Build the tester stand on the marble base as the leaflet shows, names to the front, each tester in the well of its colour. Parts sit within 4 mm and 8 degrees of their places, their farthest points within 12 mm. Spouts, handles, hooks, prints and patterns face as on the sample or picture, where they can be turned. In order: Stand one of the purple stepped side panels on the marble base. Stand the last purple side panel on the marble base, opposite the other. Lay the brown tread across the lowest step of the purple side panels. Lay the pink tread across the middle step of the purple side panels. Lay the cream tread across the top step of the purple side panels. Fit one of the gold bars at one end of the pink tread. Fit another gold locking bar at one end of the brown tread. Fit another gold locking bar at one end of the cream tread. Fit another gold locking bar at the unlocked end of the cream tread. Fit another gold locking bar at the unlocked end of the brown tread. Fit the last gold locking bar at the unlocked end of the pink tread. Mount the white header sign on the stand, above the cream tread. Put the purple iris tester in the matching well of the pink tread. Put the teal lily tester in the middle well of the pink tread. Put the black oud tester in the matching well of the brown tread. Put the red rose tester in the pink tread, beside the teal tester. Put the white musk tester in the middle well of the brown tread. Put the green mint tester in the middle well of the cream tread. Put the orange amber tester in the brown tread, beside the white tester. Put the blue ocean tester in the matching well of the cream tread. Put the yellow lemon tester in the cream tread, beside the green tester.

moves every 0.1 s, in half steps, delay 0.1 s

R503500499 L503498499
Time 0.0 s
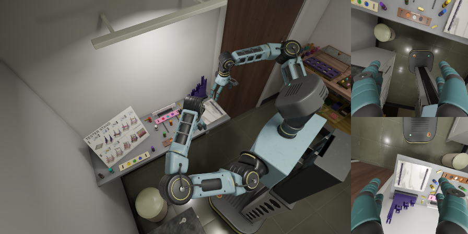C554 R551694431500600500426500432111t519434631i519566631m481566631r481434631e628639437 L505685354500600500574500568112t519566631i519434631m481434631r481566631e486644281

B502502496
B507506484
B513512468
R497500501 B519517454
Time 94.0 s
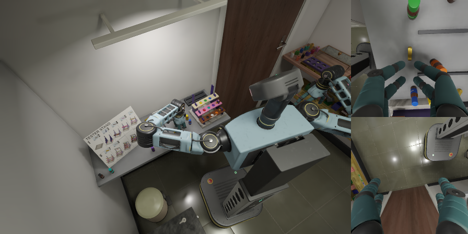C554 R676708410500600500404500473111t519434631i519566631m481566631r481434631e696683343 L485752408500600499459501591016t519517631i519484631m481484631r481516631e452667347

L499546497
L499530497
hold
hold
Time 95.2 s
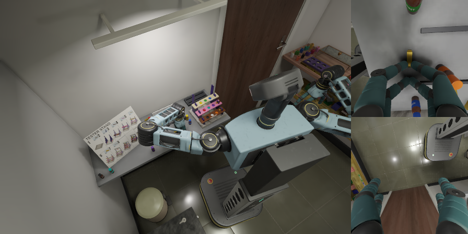C554 R676708411500600500404500473111t519434631i519566631m481566631r481434631e696683343 L485759408500600500459501591003t519509629i519490630m481495628r481505628e452669349

Lt500481490i500529482m500523485r500477485
Lt500482491m500523486
Li500528483m500522486r500478486
Lt500483491
L501494498i500527484m500521487r500479487
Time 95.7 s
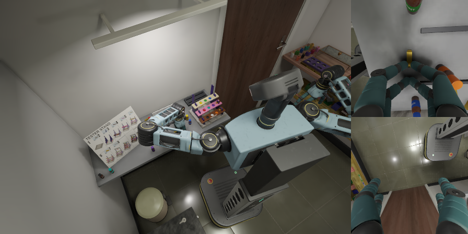C554 R676708411500600500404500473111t519434631i519566631m481566631r481434631e696683343 L485759408500600500459501591003t519509630i519490630m481495628r481505628e452669349

L506470501t500483492
L516442504
L547416513
L578404523
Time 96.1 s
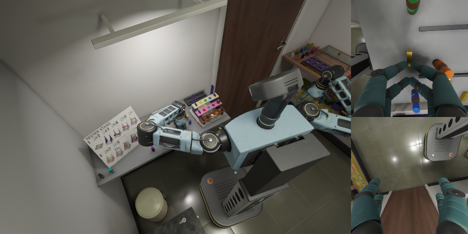C554 R676708411500600500404500473111t519434631i519566631m481566631r481434631e696683343 L487752409500600500459500591003t519509630i519490630m481495628r481505628e452668348

L604404534t500484492i500526485m500520488r500480488
L616408542i500525486m500519489r500481489
L623416546500498500500t500485492
L625420550m500518489r500482489
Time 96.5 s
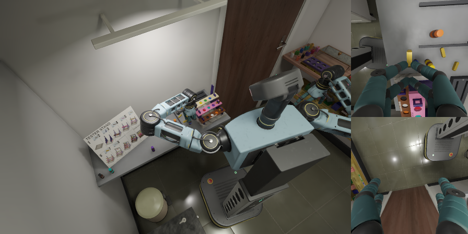C554 R676708411500600500404500473111t519434631i519566631m481566631r481434631e696683343 L508733417499600500459500591003t519509630i519490630m481495628r481505628e458660362

L626424552500498500500t500485493i500524487m500518490
L626424557498496499500
L623428562i500525486m500519489r500481489e595460590
L623432567500496500500e605466584
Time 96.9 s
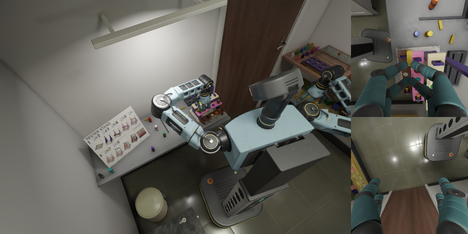C554 R676708411500600500404500473111t519434631i519566631m481566631r481434631e696683343 L531720427499600499457501590004t519509630i519490630m481495628r481505628e473653380

L621440575500496500500e615476578
L618452584500494500500e627490573
L609476598501494498500t500486493i500524487m500518490r500482490
L597504607503494499500
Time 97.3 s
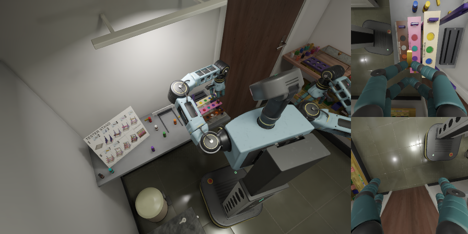C554 R676709411500600500404500473111t519434631i519566631m481566631r481434631e696682343 L552711442498600497454502589004t519509630i519490630m481495628r481505628e495650394

L574540609
L551568606
L526574584504498500500
L508564558
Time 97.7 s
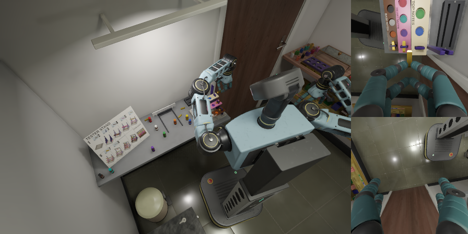C554 R676709411500600500404500473111t519434631i519566631m481566631r481434631e696682343 L564720461498600497453502588004t519509630i519490630m481495628r481505628e519661401

L498540530i500523487m500517490r500483490
L495518513
hold
hold
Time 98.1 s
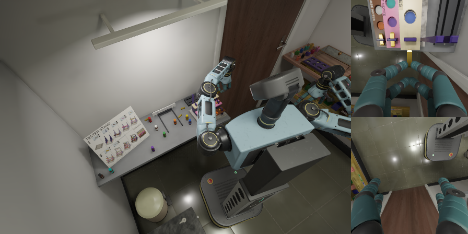C554 R676708411500600500404500473111t519434631i519566631m481566631r481434631e696682343 L564725465498600498452501588004t519509630i519490630m481495628r481505628e524665401

hold
L496500498500500500500
hold
L494504495
L488512489
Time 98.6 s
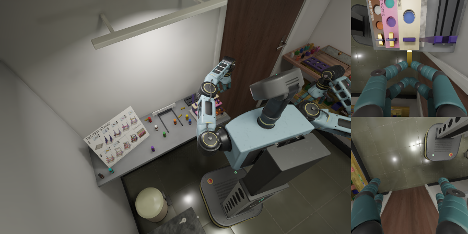C554 R676709411500600500404500473111t519434631i519566631m481566631r481434631e696682343 L564725465498600498452501588004t519509630i519490630m481495628r481505628e524665401

L480516487
L480512487
L480504487
L482500486
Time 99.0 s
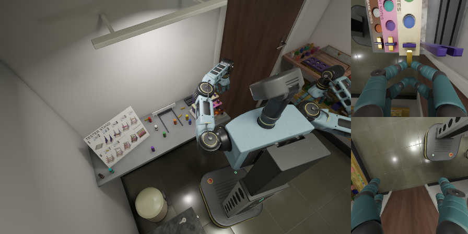C554 R676708411500600500404500473111t519434631i519566631m481566631r481434631e696682343 L561728464498600498452501588004t519509630i519490630m481495628r481505628e518665401

L481498488
L478500486
L480500487
hold
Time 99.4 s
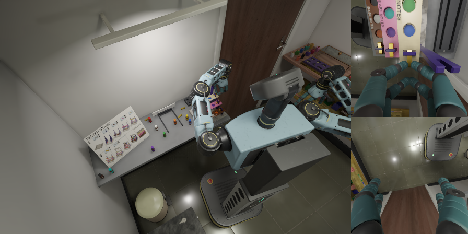C554 R676709411499600500404499473111t519434631i519566631m481566631r481434631e696682343 L558728462498600498452500588004t519509630i519490630m481495628r481505628e514664401

hold
hold
L499498497
hold
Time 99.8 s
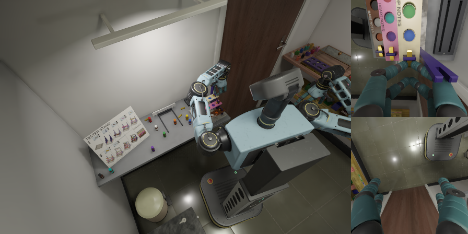C554 R676709411500600500404500473111t519434631i519566631m481566631r481434631e696682343 L557728461498600498452501588004t519509630i519490630m481495628r481505628e512663401

hold
hold
L496498495
hold
hold
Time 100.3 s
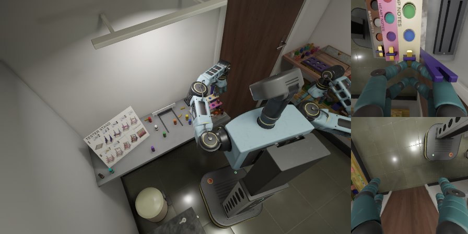C554 R676709411500600500404500473111t519434631i519566631m481566631r481434631e696682343 L556728461498600498452501588004t519509630i519490630m481495628r481505628e512663401

hold
hold
Lt500493497i500513494m500509495r500491495
Lt500499500i500500499m500501500r500501500
Lt500502500i500498500m500498500r500502500
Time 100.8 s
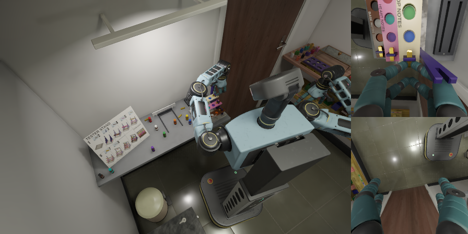C554 R676709411500600500404500473111t519434631i519566631m481566631r481434631e696682343 L556728461498600498452501588004t519510630i519489630m481494628r481506628e512663401

Lt500504500i500497500m500496500r500503500
Li500498500
hold
Lt500501500m500496501r500504501
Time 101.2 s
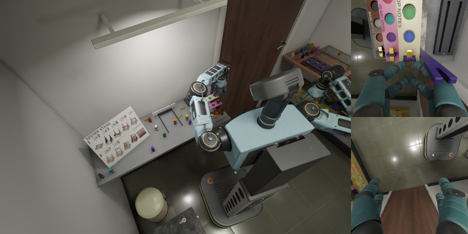C554 R676709411500600500404500473111t519434631i519566631m481566631r481434631e696682343 L556728461498600498452501588011t519513630i519486630m481491629r481509629e512663401

Lt500502501i500499501m500495502r500506502
L504494500500502500500i500498501m500495502
L516486504500504500500m500496502r500504502
L519472494500514500500t500501500i500499500m500497501r500503501
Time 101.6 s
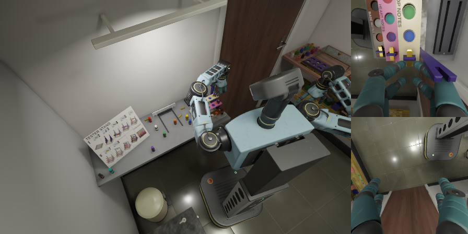C554 R676708411500600500404500473111t519434631i519566631m481566631r481434631e696682343 L557727461498600498453501588015t519516631i519484631m481486630r481514631e513663401

L513456471501532498500
L489442443501556498500
L464434418501578498500
L437434404500592500500
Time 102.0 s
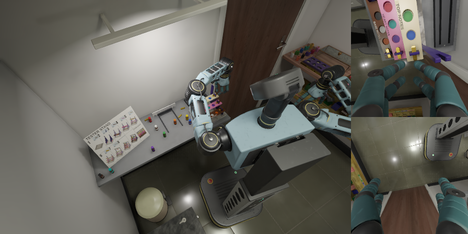C554 R676709411499600500404499473111t519434631i519566631m481566631r481434631e696682343 L557718454498600499481500598016t519516631i519484631m481484631r481516631e505657398

L415442404500600500500
L395458411498602499500
L381476422497604501500
L370498434497604501500
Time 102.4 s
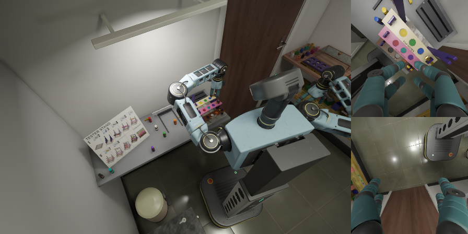C554 R676709411499600500404499473111t519434631i519566631m481566631r481434631e696682343 L540710438498600502542499591016t519516631i519484631m481484631r481516631e482653388

L366516450497604501500e399520418
L366536464496604500500e415530422
L371552475497604501500e430536427
L378568484497602501500e445540437
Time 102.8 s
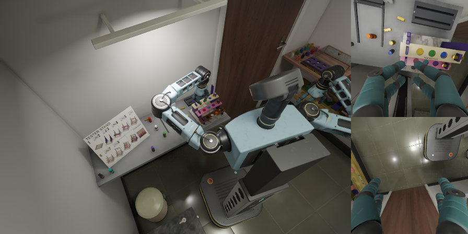C554 R676708411499600500404499473111t519434631i519566631m481566631r481434631e696683343 L516715431500600501589500546016t519516631i519484631m481484631r481516631e465658373

L385580492499602502500
L392588500499604502500
L400596506499604502500
L409598511499600502500
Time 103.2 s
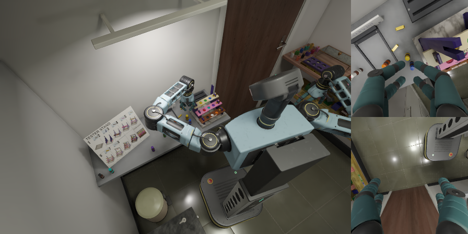C554 R676708411499600500404500473111t519434631i519566631m481566631r481434631e696682343 L496731431500600500599500484016t519516631i519484631m481484631r481516631e459665365

L419598512499592502500
L435584511502578501500
L455564508502558501500
L472540506502538501500
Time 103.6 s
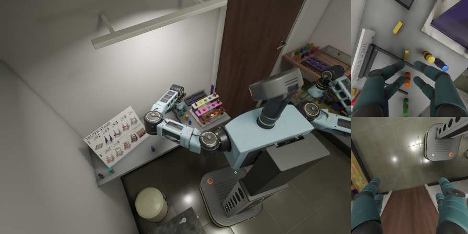C554 R676708411500600500404500473111t519434631i519566631m481566631r481434631e696682343 L484747433500600500579500438016t519516631i519484631m481484631r481516631e458672364

hold
hold
hold
hold
hold
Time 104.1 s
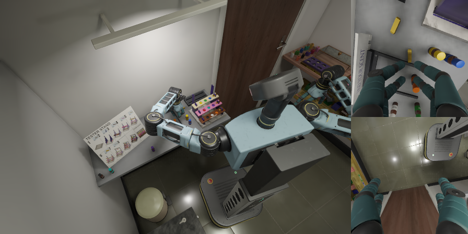C554 R676708411500600500404500473111t519434631i519566631m481566631r481434631e696682343 L482749434500600500573500432016t519516631i519484631m481484631r481516631e458673364

hold
L503500499
hold
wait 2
L493516492
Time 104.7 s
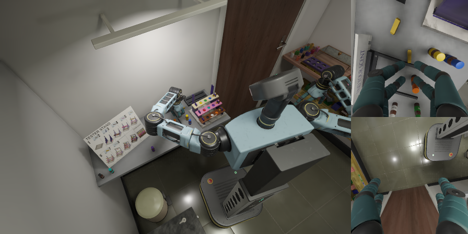C554 R676708411500600500404500473111t519434631i519566631m481566631r481434631e696682343 L482749434500600500574500432016t519516631i519484631m481484631r481516631e458673364

L488534489
L488548489
L492548494
L497534496
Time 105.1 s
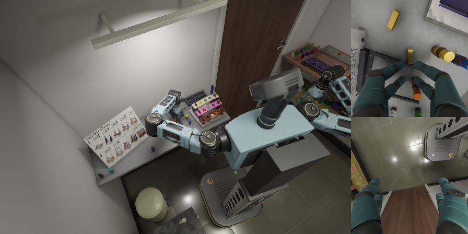C554 R676708411500600500404500473111t519434631i519566631m481566631r481434631e696682343 L481756433500600500574500432016t519516631i519484631m481484631r481516631e458676364

hold
Lt500495500i500503501m500505500r500495500
Li500502501
Lt500495500i500503501m500505500r500495500
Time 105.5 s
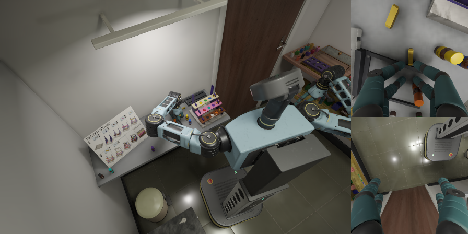C554 R676708410500600500404500473111t519434631i519566631m481566631r481434631e696682343 L480757433499600501574501432012t519513631i519485630m481487631r481513631e458676364

Li500503501
Li500503501
Li500503501
Li500504500
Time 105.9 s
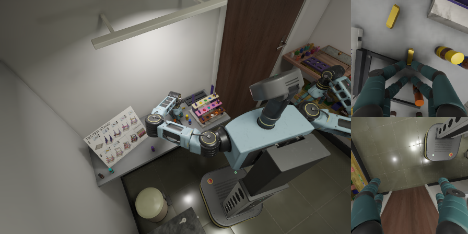C554 R676708410500600500404500473111t519434631i519566631m481566631r481434631e696682343 L480757433499600502574502432008t519510631i519486631m481490631r481511631e458676364

Li500501500m500501500r500498500
Lt500496498i500506498m500506497r500493497
Lt500492497i500511496m500512495r500488495
Lt500490496i500515494m500515493r500485493
Lt500495498i500509497m500509496r500491496
L502504496t500499500i500504500m500505498r500495498
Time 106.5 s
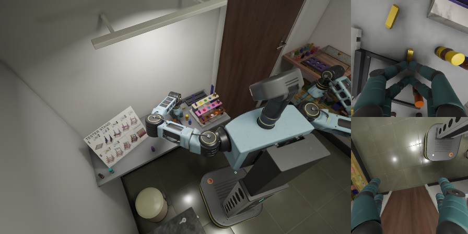C554 R676708411500600500404500473111t519434631i519566631m481566631r481434631e696682343 L481758433500600501574501432000t519505629i519492628m481494629r481506629e458676364

L502496496t500502500i500500501m500502499r500499499e501492503
L501488498498504499500t500507501i500496502m500495500r500505500e501488503
L501486507498516499500t500510501i500493502m500490501r500509501
L502488514500526500500i500493502r500509501
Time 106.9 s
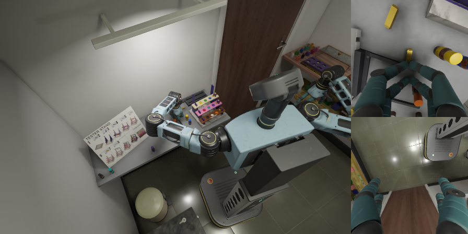C554 R676708411500600500404500473111t519434631i519566631m481566631r481434631e696682343 L481757433500600500573500431004t519510630i519490629m481492629r481509630e458675364

L502492513500524500500t500505501
Lm500497501
hold
hold
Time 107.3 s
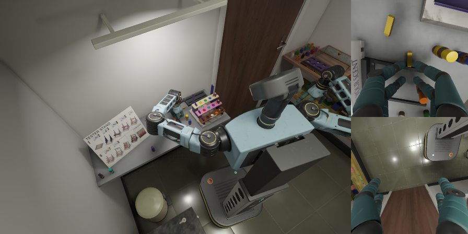C554 R676708411500600500404500473111t519434631i519566631m481566631r481434631e696682343 L481755435500600500563500423016t519516631i519484631m481484631r481516631e459675366

L500510500500502500500
L499522502499504502500t500495500i500504500m500505500r500496500
L499520502
L500510500502502501500t500495500i500504500m500505500r500496500
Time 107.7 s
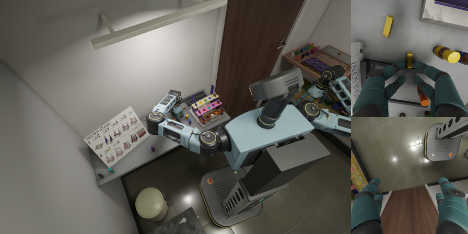C554 R676708411500600500404500473111t519434631i519566631m481566631r481434631e696682343 L481758435500600500562500422012t519514631i519486631m481485631r481515631e460676367

Lt500497499i500505499m500505498r500495499
L499500497t500490495i500516493m500516493r500485493
Lt500484491i500525486m500524486r500476487
Lt500485493i500523488m500519490r500481490
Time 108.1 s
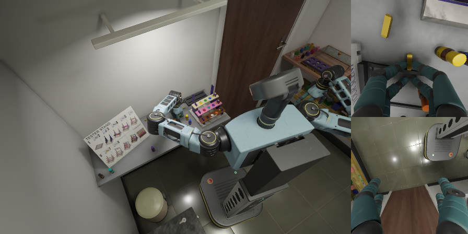C554 R676708410500600500404500473111t519434631i519566631m481566631r481434631e696682343 L481758435500600501562501421005t519510630i519489630m481495628r481506628e460676367

L505498503t500487494m500516491r500484491
L511498506t500490496i500518492m500513494r500487494
L511498506t500496499i500506498m500504498r500496498
L505500503t500501500i500499500m500499500r500501500
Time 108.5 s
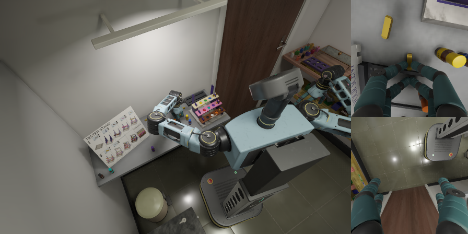C554 R676708411500600500404500473111t519434631i519566631m481566631r481434631e696682343 L482758436500600501562501421004t519510630i519489630m481495628r481506628e460676368

Lt500503500i500497500m500497500r500503500
hold
hold
Lr500502500
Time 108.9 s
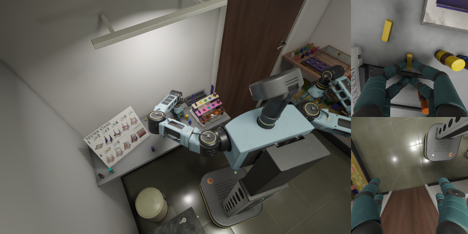C554 R676708411500600500404500473111t519434631i519566631m481566631r481434631e696682343 L482759436499600501562501421010t519513630i519487631m481492629r481508628e461676368

hold
Lr500503501
Lr500503501
hold
Lr500503501
Lr500503501
hold
L501500498r500503501
L498508499500504500500
L496516500t500498501i500503500m500498502r500503503
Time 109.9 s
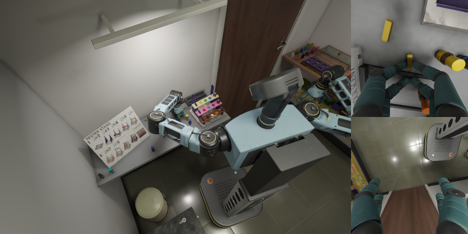C554 R676708411500600500404500473111t519434631i519566631m481566631r481434631e696682343 L482759436499600501562501421011t519513630i519486631m481492628r481509628e461676368

L496516500500504500500r500502503
L498516499t500497501m500498502
Lt500496498i500507497m500506498r500497499
Lt500485492i500525487m500523487r500480489
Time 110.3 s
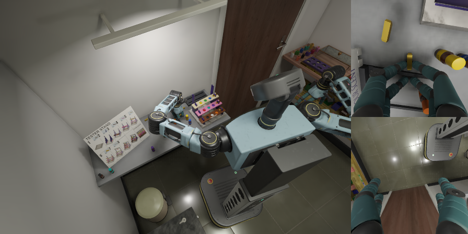C554 R676708410499600500404499473111t519434631i519566631m481566631r481434631e696682343 L482759436500600501560501420008t519512631i519488631m481490630r481509629e461676368

Lt500476485i500537474m500535474r500468477
Lt500476485i500537473m500532474r500469476
Lt500475484i500538471m500533472r500467474
Lt500474484i500538470m500534471r500467473
hold
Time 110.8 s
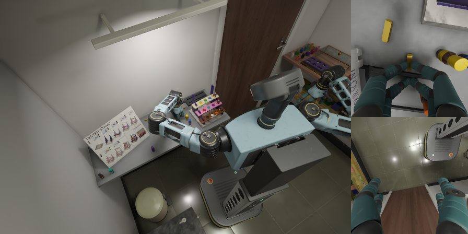C554 R676708410499600500404500473111t519434631i519566631m481566631r481434631e696682343 L482759437500600502560501420003t519509628i519491629m481496628r481505627e461677368

Li500539470
hold
L499512497t500480489i500531480m500528480r500473481
L499502497t500493497i500512495m500510495r500490495
L497494496t500501500i500499500m500499500r500501500
L494494495497498501500t500502500i500498500m500498500r500502500
L491494491498494499500
L494496490
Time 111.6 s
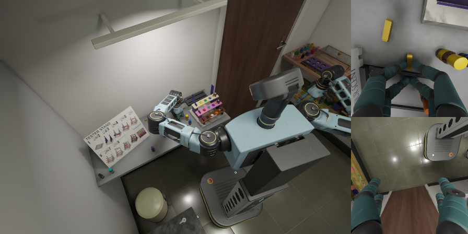C554 R676708411500600500404500474111t519434631i519566631m481566631r481434631e696682343 L481759437500600500561500420008t519512629i519488629m481493629r481508628e460676368

L497498494500496500500
hold
hold
hold
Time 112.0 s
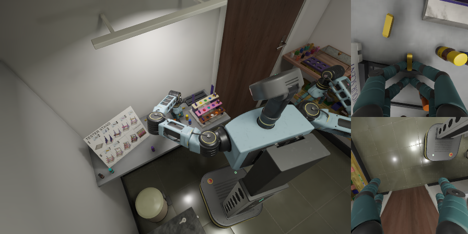C554 R676708411500600500404500473111t519434631i519566631m481566631r481434631e696682343 L481758436500600500563500422008t519512629i519488629m481493629r481508628e460676367

Lt500505502i500496501m500497502r500502503
Lt500493498i500514495m500512495r500490496
Lt500481491i500530483m500528483r500474484
Lt500472483i500539470m500537469r500464470
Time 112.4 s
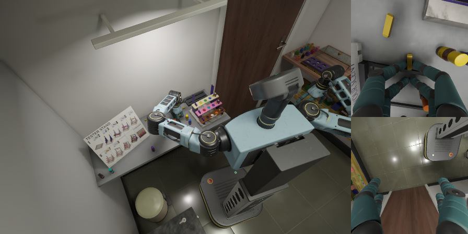C554 R676708411500600500404500473111t519434631i519566631m481566631r481434631e696682343 L481758436500600500563500422008t519513630i519489629m481493629r481507629e460676367

Li500536472
Lt500478487i500532476m500532474r500467475
Lt500479488m500533473r500467474
Lt500479487i500529477m500534472r500466473
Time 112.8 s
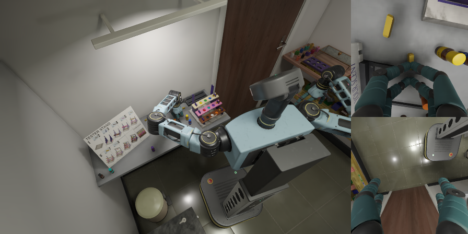C554 R676708410500600500404500473111t519434631i519566631m481566631r481434631e696682343 L481758436500600500562500422000t519508627i519497626m481496628r481506628e460676367

Lt500478486i500530476m500534471r500465472
Lt500477486i500531475m500535470r500465471
L498502499t500478486i500530475
L498488499t500484491i500522485m500526481r500473481
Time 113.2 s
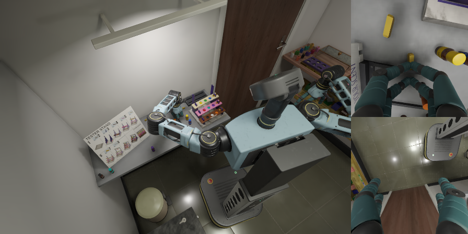C554 R676708410500600500404500473111t519434631i519566631m481566631r481434631e696682343 L481758436500600500562500422000t519508627i519497626m481496628r481506628e460676367

L499472497t500497499i500504498m500506496r500493496
L499460497t500507503i500489504m500490502r500509502
L500458496t500508504i500487505m500488503r500511503
L499472497t500507503r500509503
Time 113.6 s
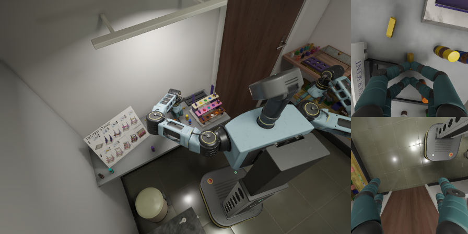C554 R676708411500600500404500473111t519434631i519566631m481566631r481434631e696682343 L481753436500600500563500422003t519511629i519492628m481492629r481509629e459674366

hold
hold
hold
L501498498
